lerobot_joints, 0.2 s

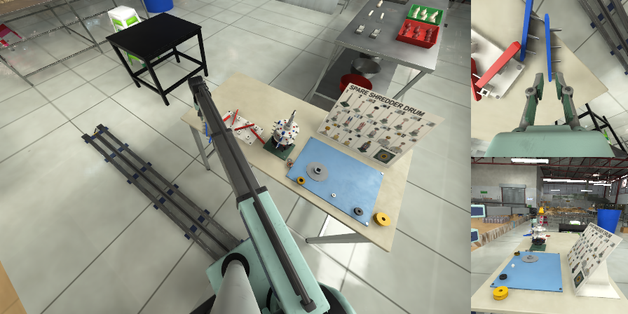R joints -81 89 231 231 0 -90 16, 190 909 58, 0 -1 -100, -91 42 0, 22. Torso joints 668. Base. Camera -10 226 783, 26 42 -87, 85 -53 0
{"j1.pos": -81.3, "j2.pos": 89.1, "j3.pos": 230.7, "j4.pos": 230.7, "j5.pos": -0.2, "j6.pos": -89.5, "j7.pos": 16.4, "grip.pos": 23, "t1.pos": 668.4, "forward.pos": 0.0, "left.pos": 0.0, "turn_left.pos": 0.0}

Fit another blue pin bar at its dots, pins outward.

{"j1.pos": -81.3, "j2.pos": 88.5, "j3.pos": 230.8, "j4.pos": 230.8, "j5.pos": -0.2, "j6.pos": -88.9, "j7.pos": 15.9, "grip.pos": 23, "t1.pos": 668.4, "forward.pos": 0.0, "left.pos": 0.0, "turn_left.pos": 0.0}
